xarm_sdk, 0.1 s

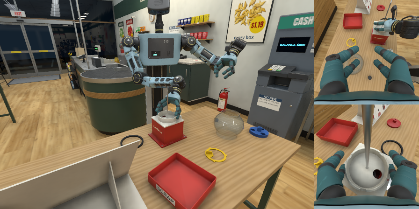R 562 -57 156, 63 -50 -60, -62 -78 0, 99, tips 19 -58 131, 19 57 131, -19 59 130, -19 -58 131. L 513 264 348, 37 -63 -68, -87 -50 0, 33, tips 19 25 131, 19 -25 131, -19 -25 131, -19 25 131. Base. Camera 1288 -241 519, -91 16 -38, 18 98 -1
right.set_servo_cartesian([562.1, -57.2, 155.8, 179.8, -53.4, -38.2])
right.set_gripper_position(750)
right.move_thumb(18.6, -57.7, 131.3)
right.move_index(18.6, 57.1, 131.2)
right.move_middle(-18.6, 59.5, 130.5)
right.move_ring(-18.6, -57.9, 130.9)
left.set_servo_cartesian([513.2, 264.0, 347.7, -179.9, -46.9, -60.1])
left.set_gripper_position(252)
left.move_thumb(18.6, 24.8, 131.1)
left.move_index(18.6, -24.5, 131.0)
left.move_middle(-18.6, -24.7, 131.0)
left.move_ring(-18.6, 25.2, 130.8)
base.move(0.0, 0.0, 0.0)

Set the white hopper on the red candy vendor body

right.set_servo_cartesian([561.9, -57.2, 154.6, 179.9, -53.4, -38.5])
right.set_gripper_position(850)
right.move_thumb(18.6, -74.3, 126.3)
right.move_index(18.6, 74.0, 126.2)
right.move_middle(-18.6, 36.0, 136.6)
right.move_ring(-18.6, -36.5, 136.5)
left.set_servo_cartesian([513.3, 264.0, 347.6, -179.9, -46.8, -60.1])
left.move_thumb(18.6, 24.2, 130.8)
left.move_index(18.6, -24.8, 131.0)
left.move_middle(-18.6, -24.6, 131.0)
left.move_ring(-18.6, 25.1, 130.8)
base.move(0.0, 0.2, 0.0)
